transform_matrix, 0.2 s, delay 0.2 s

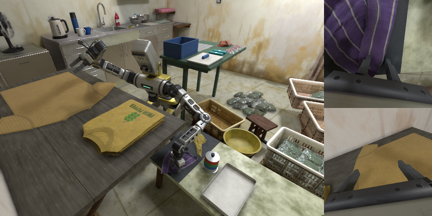R 515 -226 640, 81 -35 -46, -39 -92 1, 110. L 385 445 24, 0 0 -100, 48 88 0, 40. Base. Camera 1018 773 1003, -68 -47 -56, -56 83 -2
right matrix: 0.429 -0.392 0.814 0.515 -0.172 -0.920 -0.352 -0.226 0.886 0.011 -0.463 0.640; gripper: 0.110
left matrix: -0.878 0.479 -0.001 0.385 0.479 0.878 0.000 0.445 0.000 -0.001 -1.000 0.024; gripper: 0.040
base: 0.000 0.000 0.000

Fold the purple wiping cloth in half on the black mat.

left matrix: -0.877 0.480 -0.002 0.385 0.480 0.877 0.000 0.447 0.001 -0.001 -1.000 0.017; gripper: 0.033
